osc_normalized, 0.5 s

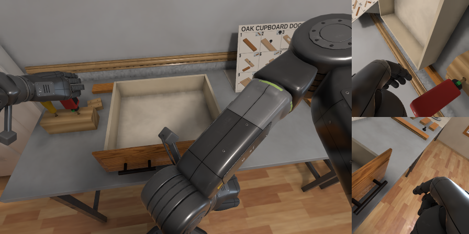R 237 -59 151, 21 9 -97, 37 -93 0, 72, tips 15 -13 123, 15 106 124, 7 43 74, -10 40 66, -21 39 59. L 458 404 226, 67 49 -55, -43 87 25, 80, tips 15 1 124, 21 -94 125, 4 -94 125, -12 -94 122, -28 -95 107. Base. Head 5 48. Camera 87 10 582, 64 6 -77, 9 -100 0

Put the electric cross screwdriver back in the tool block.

[0.000, 0.000, 0.000, 0.000, 0.000, 0.000, -0.51, 0.000, 0.000, 0.000, 0.000, 0.000, 0.000, 0.000, 0.000, 0.000, 0.000, 0.000, 0.000, 0.000, 0.000, 0.000, 0.004, -0.005, 0.009, 0.000, 0.000, 0.000, -0.66, 0.000, 0.000, 0.000, 0.000, 0.000, 0.000, 0.000, 0.000, 0.000, 0.000, 0.000, 0.000, 0.000, 0.000, 0.000, 0.000, 0.000, 0.000, 0.000, 0.000]
